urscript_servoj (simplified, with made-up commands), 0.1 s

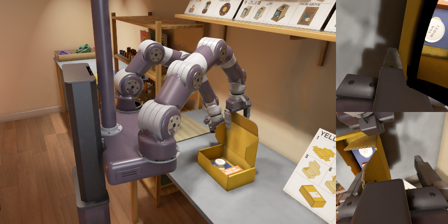R joints -29 48 9 71 -6 45 -61, 537 53 217, 14 -1 -99, 99 7 14, 94. L joints 4 41 56 52 56 34 -140, 528 114 71, 18 -46 -87, -98 -9 -16, 0. Torso joints 792. Base. Camera -185 -860 756, 35 85 -40, 93 -37 2
right: servoj([-0.5033, 0.8370, 0.1573, 1.2416, -0.1124, 0.7841, -1.0659])
right: rq_move(0)
left: servoj([0.0611, 0.7129, 0.9798, 0.9110, 0.9840, 0.5961, -2.4353])
left: rq_move(255)
set_torso([0.792])
set_base([0.000, 0.000, 0.0000])

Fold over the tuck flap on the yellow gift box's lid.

right: servoj([-0.5178, 0.7877, 0.2034, 1.3181, -0.1445, 0.6770, -1.0288])
left: servoj([0.0616, 0.7118, 0.9815, 0.9118, 0.9856, 0.5964, -2.4373])
left: rq_move(254)
set_base([0.000, 0.000, 0.0001])
